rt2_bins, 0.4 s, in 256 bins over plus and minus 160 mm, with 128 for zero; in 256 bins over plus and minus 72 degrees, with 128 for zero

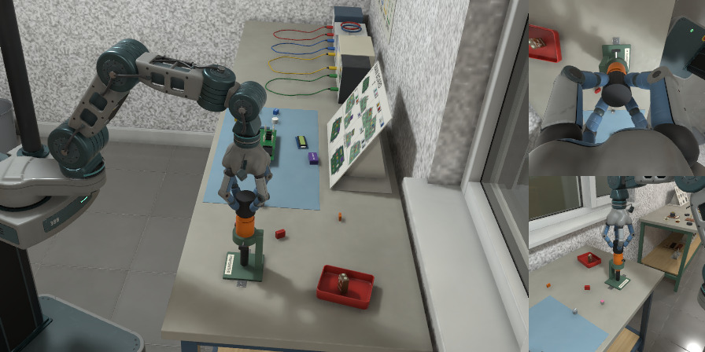R 631 158 220, 0 1 -100, -92 40 1, 42, tips 0 -31 156, 30 0 156, 0 30 156, -31 0 156. Camera 1153 -872 1059, -35 76 -56, 90 44 4

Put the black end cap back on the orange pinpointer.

0 128 127 120 128 128 128 213 128 128 128 128 128 128 128 128 128 128 128 128
